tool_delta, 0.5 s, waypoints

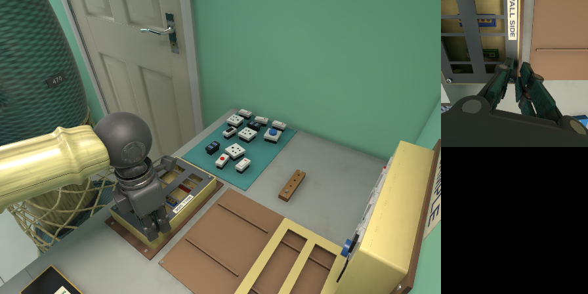R -156 479 327, 2 100 1, 59 0 -81, 16. Camera 1321, -2 64 77, 100 4 0

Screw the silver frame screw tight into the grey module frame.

R492485500503500381500
